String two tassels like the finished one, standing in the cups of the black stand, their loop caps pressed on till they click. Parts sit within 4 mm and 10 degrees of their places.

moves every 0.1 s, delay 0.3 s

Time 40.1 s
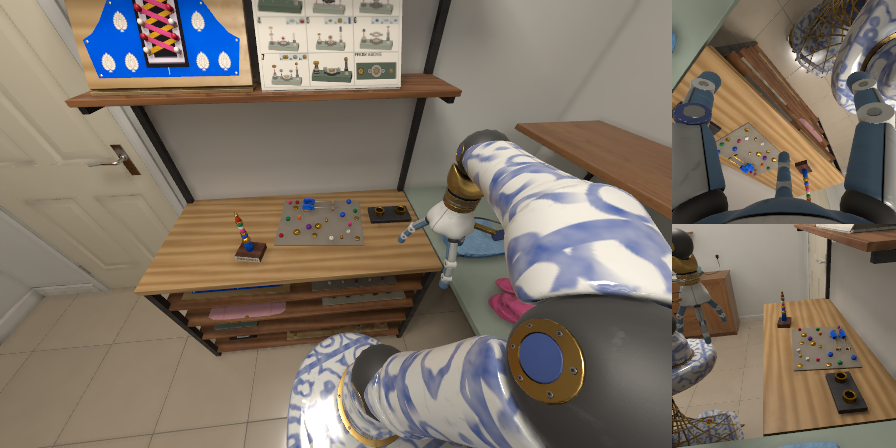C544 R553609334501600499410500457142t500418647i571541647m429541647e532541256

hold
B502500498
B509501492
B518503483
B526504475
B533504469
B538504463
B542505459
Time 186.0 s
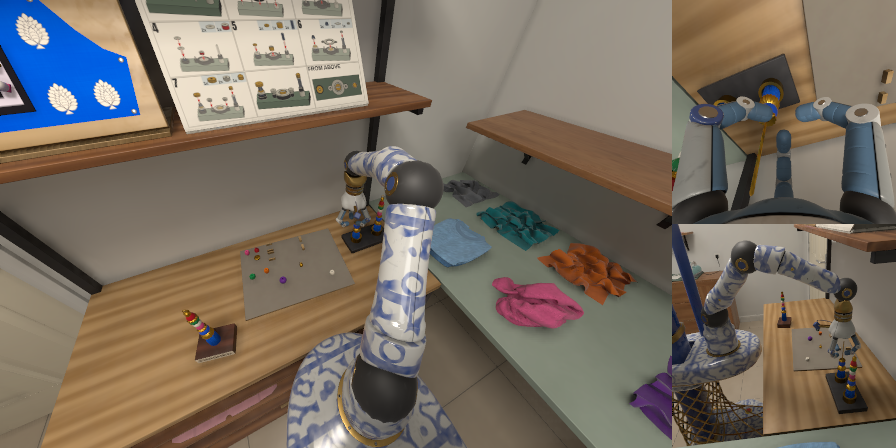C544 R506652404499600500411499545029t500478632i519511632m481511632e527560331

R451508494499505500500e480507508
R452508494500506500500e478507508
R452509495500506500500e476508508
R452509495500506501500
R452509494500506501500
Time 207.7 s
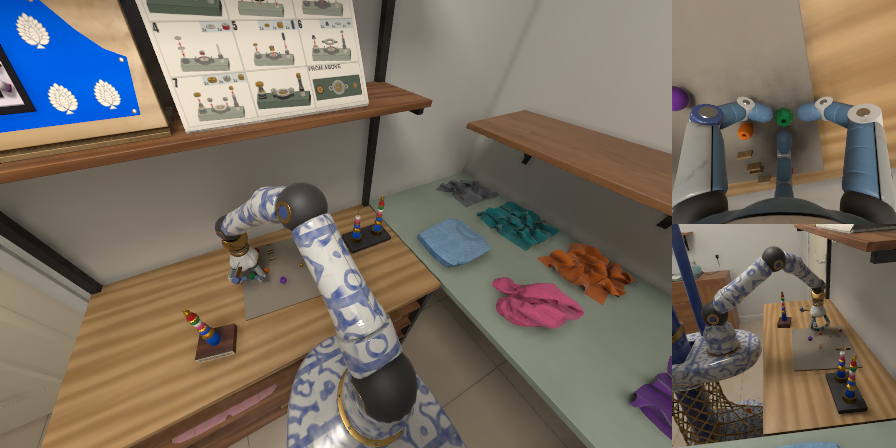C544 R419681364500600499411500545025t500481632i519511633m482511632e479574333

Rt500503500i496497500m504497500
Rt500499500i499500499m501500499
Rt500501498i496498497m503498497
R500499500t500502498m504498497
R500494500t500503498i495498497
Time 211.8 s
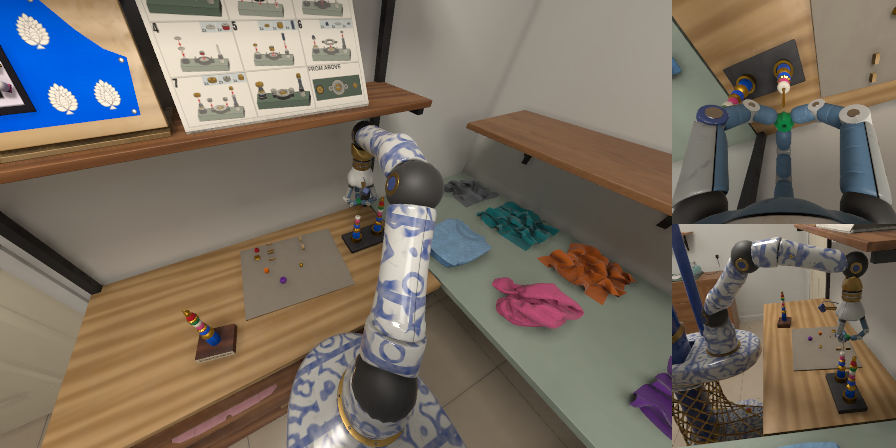C544 R515633410499600500410500545018t500483632i515508632m485508632e529561331

R501501496
R500502498
R500503500
R500504500
R501504499
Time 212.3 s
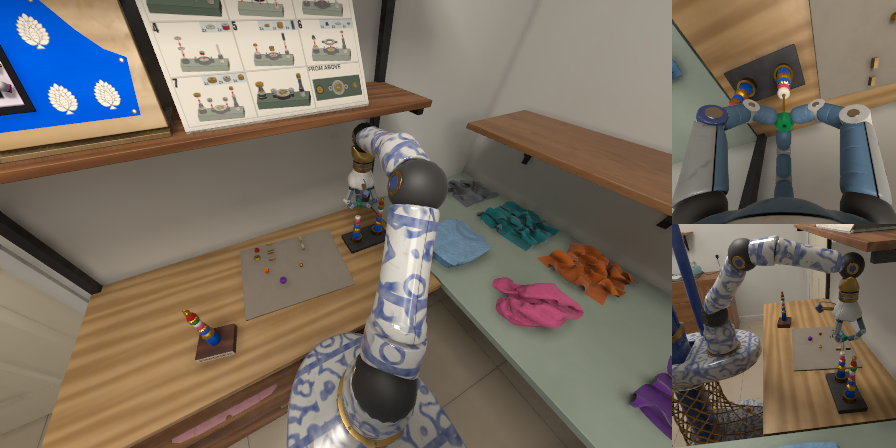C544 R515633409499600500410500544018t500483632i515508632m485508632e530560329

R501504499
R500504500
hold
R500501500
hold
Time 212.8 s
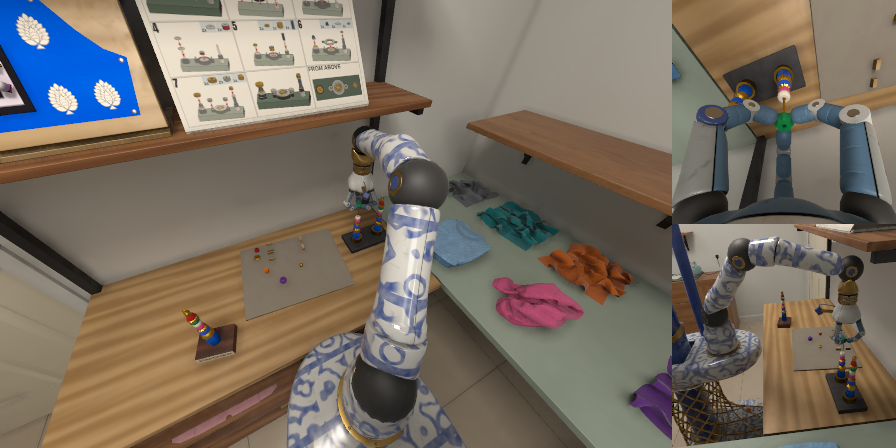C544 R516636408499600499410500544018t500483632i515508632m485508632e530560330

Rt500502499i495498497m503498499
R500500500
R500504500
R500509500
R500515500
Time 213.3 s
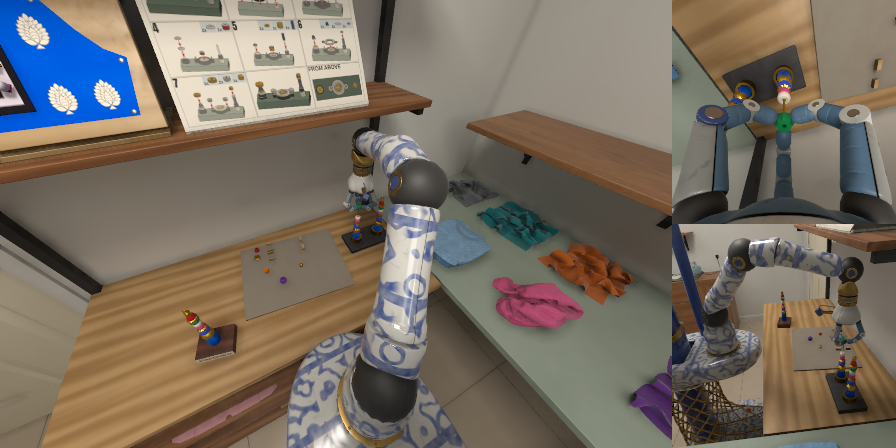C544 R515636408499600499410500544018t500483632i515508632m485508632e530560330

R500519500i497498498
R500517499t500501500i499499500m501499500
R500511499t500499500i501500500m499500500
R500505500t500498500i501501500m499501500
Rt500498500i502501500m498501500
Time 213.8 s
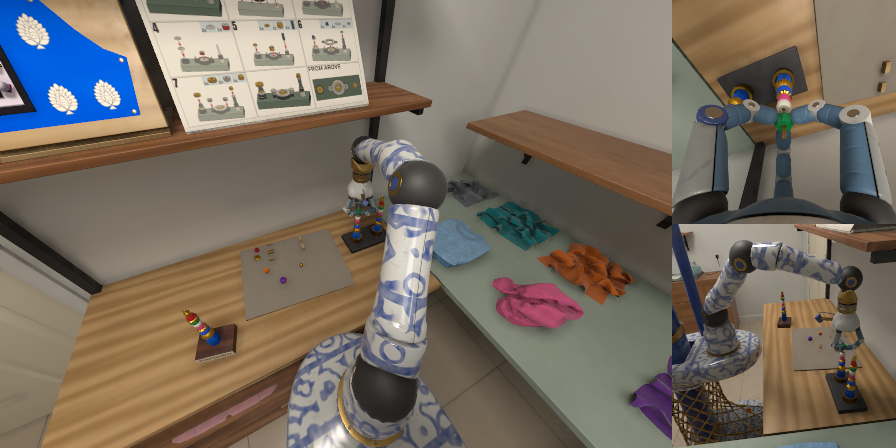C544 R515644408499600499410500544018t500483632i515508632m485508633e530562331

R500500500t500497500i502501500m498502500
Rt500497500i503502500m497502500
Rt500497500m497502500
hold
R500499500i501501500m499501500
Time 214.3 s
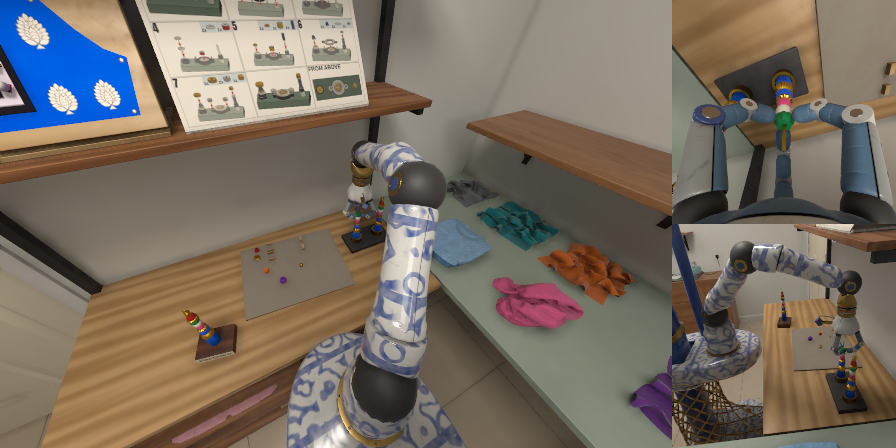C544 R515646408499600499410500544026t500479632i518510633m482510633e531562331

R499493500
R497485498t500499501i501501500m499501500
R485485491t500498501i502501500m498502500
R470491482500501500500t500498500i502501500
R458500481500504500500m499501500
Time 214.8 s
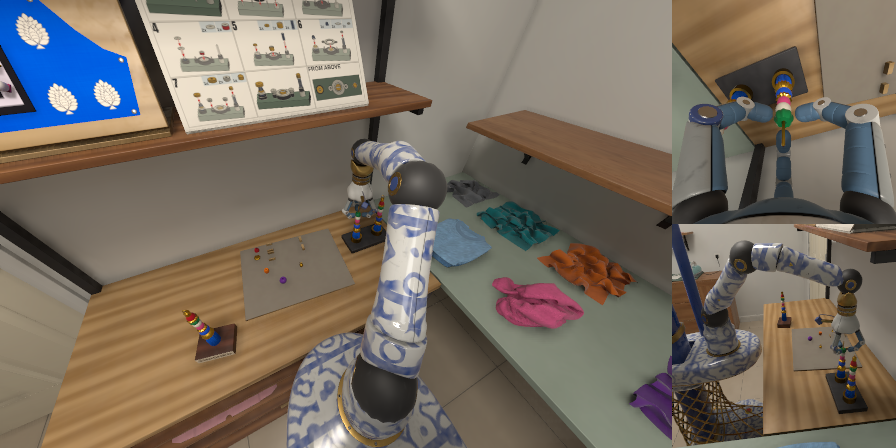C544 R514642408499600500410500545030t500477633i520511633m480511633e530561330

R453508484500506500500t500499500
R451514488499507500500
R451517490500508501500
R451518491500508501500
R451518491500508500500
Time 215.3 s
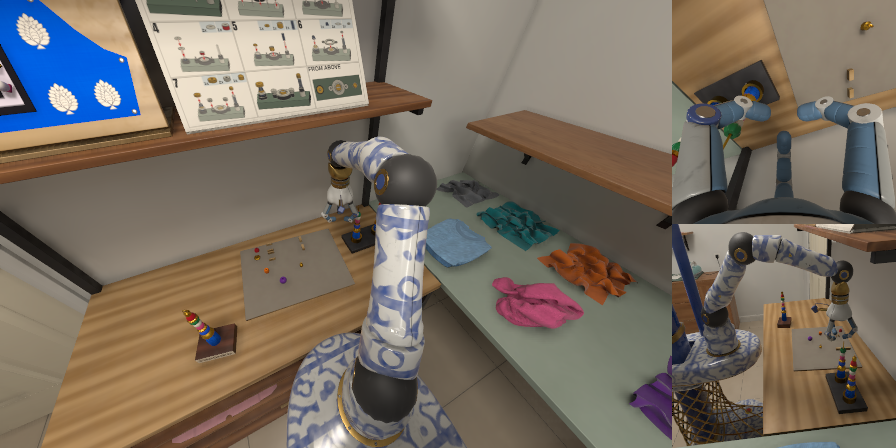C544 R493644400500600499414500552034t500475633i521512633m478513633e521557327

R451518492500508500500
R451518491500508501500e478512510
R451518491500508501500
R451517491500508501500
R451517491500508500500
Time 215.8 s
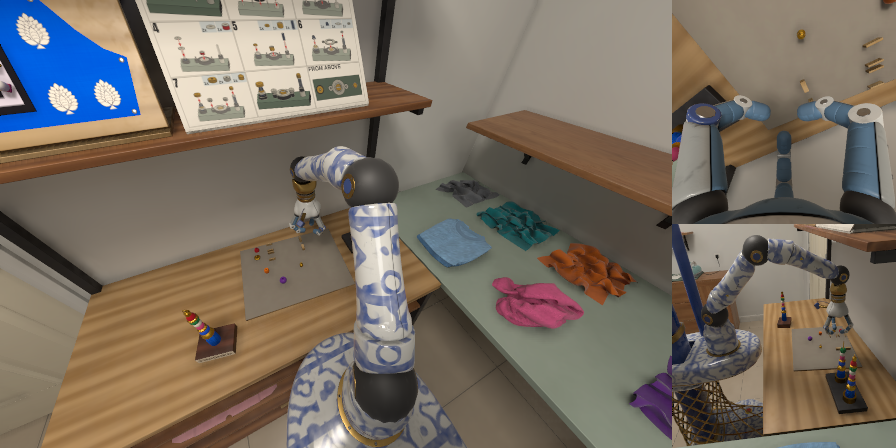C544 R463655394500600499425500566034t500475633i521512633m478513633e507561332

R452518491501508500500
R452518491501508501500
R452517491500508501500
R454519492500508501500
R457520493501507501500
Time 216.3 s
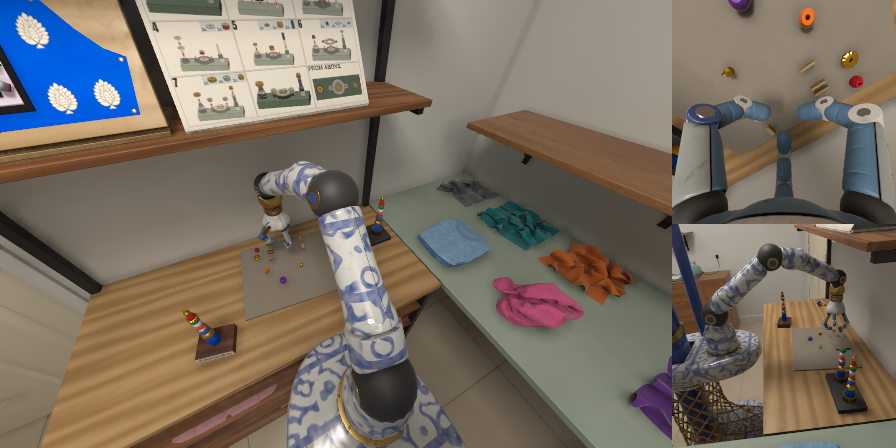C544 R438664390500600499435501576034t500475633i521512633m478513633e491570336

R467517494501505500500
R478512495500504500500
R489506498
R497502500
hold
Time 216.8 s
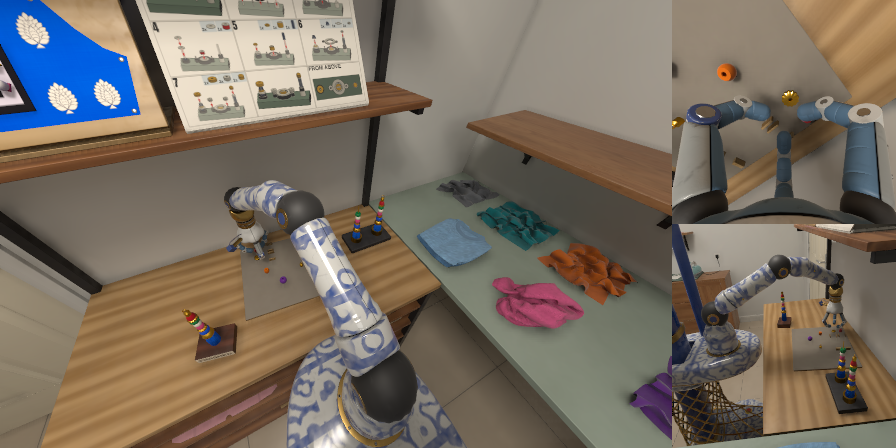C544 R417674386500600499445501584034t500475633i521512633m478513633e476582337

hold
hold
hold
R500505500
R500510500
R500513500
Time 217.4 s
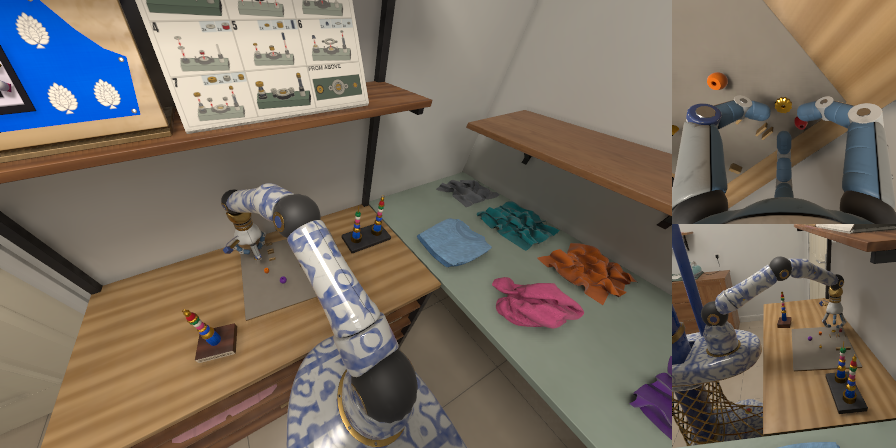C544 R417674386500600499445501584034t500475633i521512633m478513633e475583337

R501514500t500503500i497499500m503498500
R501513499t500506500i496497500m505497500
R500511499i496497500
R500506500t500504500i496497500m505497500
Rt500503500i495498500m505497500
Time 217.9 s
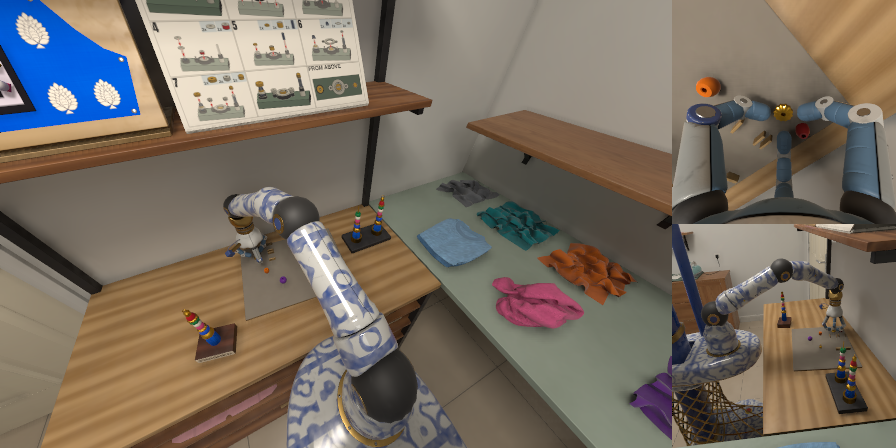C544 R417681386500600499445501584029t500478633i519511633m481511633e474586338

Rt500503500i495498500
Rt500501500i499500500m501500500
Rt500502497i495497496m506497496
Rt500506495i489494492m511494492
R500500500t500509493i486492489m515492489
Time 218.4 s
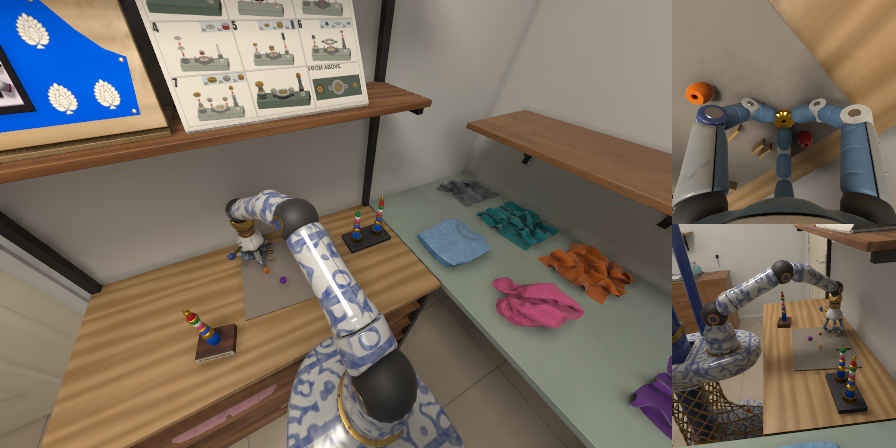C544 R417682386500600499445501584020t500482633i516509633m484509633e474587338

R500493500i487493491m513492491
R501485500t500509495
R507474502500499500500
R515467504500498500500
R529467507500495500500e526476499
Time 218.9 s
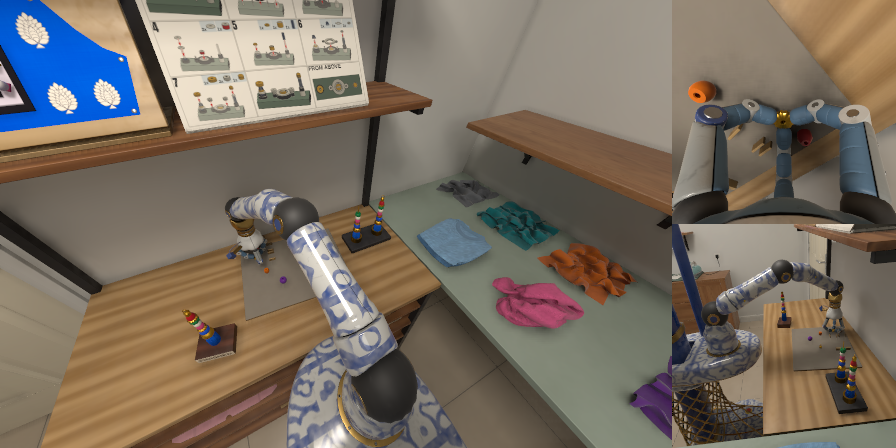C544 R418678386500600499445501583017t500483631i514508631m486508632e475585338

R540472510500493500500
R545475512500493500500
R545476512499493500500t500509493i490493493m511495492
R546476512499493499500
R546476512500493499500
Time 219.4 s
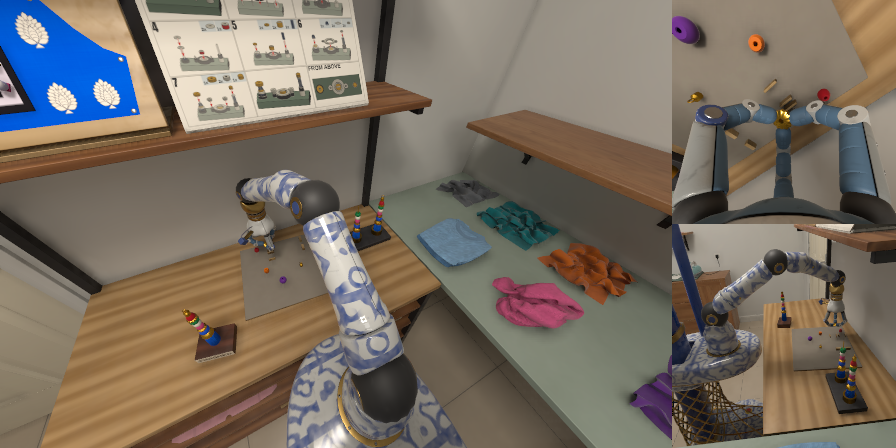C544 R437662391499600500436499577015t500482632i513508631m487507631e489572336

R545476512500493500500
R545476512499493500500
R546476512499493499500
R546476512500493499500t500510493i491492493m510494493
R545476512500493499500
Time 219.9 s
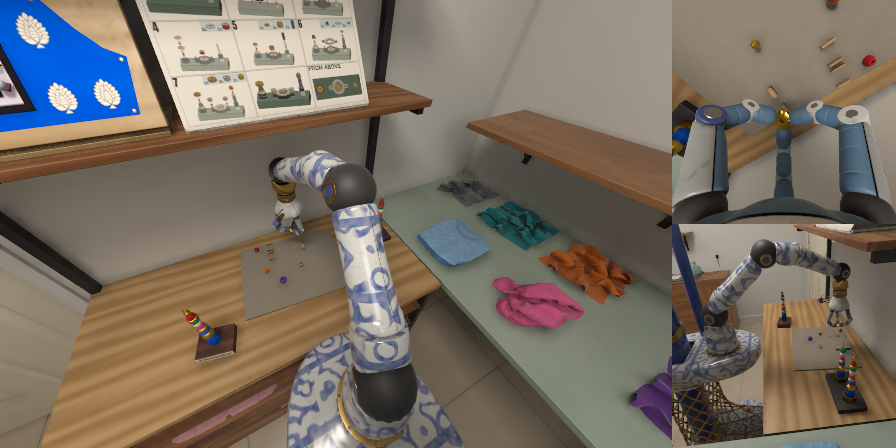C544 R462648398499600499426500567015t500482632i513508631m488507631e504563333

R545477512500493499500
R545479512500493500500
R546481512500493500500e522499499
R546486512500494499500e521502501
R544491512500494499500e518503503
